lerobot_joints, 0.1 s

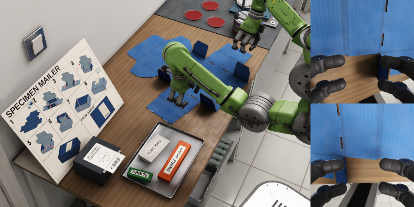R joints 9 -17 77 52 138 149 -152, 488 -183 81, 0 30 -95, 0 -95 -30, 44, tips 18 -30 131, 18 30 130, -18 30 130, -18 -30 130. L joints 9 -15 73 55 136 152 -154, 489 181 81, -1 -31 -95, 0 -95 31, 44, tips 18 30 131, 18 -30 131, -18 -30 131, -18 30 131. Torso joints 721. Base. Camera -123 1032 1129, 46 -51 -72, -74 -67 0
{"right_j1.pos": 8.6, "right_j2.pos": -16.8, "right_j3.pos": 76.8, "right_j4.pos": 51.5, "right_j5.pos": 138.0, "right_j6.pos": 149.0, "right_j7.pos": -152.2, "right_grip.pos": 35, "right_thumb_x.pos": 18.4, "right_thumb_y.pos": -30.1, "right_thumb_z.pos": 130.9, "right_index_x.pos": 18.4, "right_index_y.pos": 29.9, "right_index_z.pos": 130.4, "right_middle_x.pos": -18.4, "right_middle_y.pos": 30.1, "right_middle_z.pos": 130.3, "right_ring_x.pos": -18.4, "right_ring_y.pos": -29.8, "right_ring_z.pos": 130.4, "left_j1.pos": 8.6, "left_j2.pos": -15.1, "left_j3.pos": 73.0, "left_j4.pos": 54.8, "left_j5.pos": 136.1, "left_j6.pos": 152.1, "left_j7.pos": -154.3, "left_grip.pos": 35, "left_thumb_x.pos": 18.4, "left_thumb_y.pos": 30.0, "left_thumb_z.pos": 131.0, "left_index_x.pos": 18.4, "left_index_y.pos": -29.8, "left_index_z.pos": 130.6, "left_middle_x.pos": -18.4, "left_middle_y.pos": -30.1, "left_middle_z.pos": 130.5, "left_ring_x.pos": -18.4, "left_ring_y.pos": 29.9, "left_ring_z.pos": 130.8, "t1.pos": 721.3, "forward.pos": 0.0, "left.pos": 0.0, "turn_left.pos": 0.0}

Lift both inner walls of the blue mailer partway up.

{"right_j1.pos": 11.8, "right_j2.pos": -6.7, "right_j3.pos": 68.8, "right_j4.pos": 45.5, "right_j5.pos": 140.9, "right_j6.pos": 142.2, "right_j7.pos": -151.9, "right_grip.pos": 35, "right_thumb_x.pos": 18.4, "right_thumb_y.pos": -30.6, "right_thumb_z.pos": 130.4, "right_index_x.pos": 18.4, "right_index_y.pos": 29.7, "right_index_z.pos": 130.4, "right_middle_x.pos": -18.4, "right_middle_y.pos": 29.8, "right_middle_z.pos": 130.3, "right_ring_x.pos": -18.4, "right_ring_y.pos": -30.5, "right_ring_z.pos": 130.5, "left_j1.pos": 11.9, "left_j2.pos": -5.7, "left_j3.pos": 67.4, "left_j4.pos": 45.8, "left_j5.pos": 141.1, "left_j6.pos": 143.1, "left_j7.pos": -152.5, "left_grip.pos": 35, "left_thumb_x.pos": 18.4, "left_thumb_y.pos": 30.7, "left_thumb_z.pos": 130.6, "left_index_x.pos": 18.4, "left_index_y.pos": -30.6, "left_index_z.pos": 130.4, "left_middle_x.pos": -18.4, "left_middle_y.pos": -29.8, "left_middle_z.pos": 130.5, "left_ring_x.pos": -18.4, "left_ring_y.pos": 30.4, "left_ring_z.pos": 131.0, "t1.pos": 721.7, "forward.pos": -0.2, "left.pos": 0.1, "turn_left.pos": 0.0}
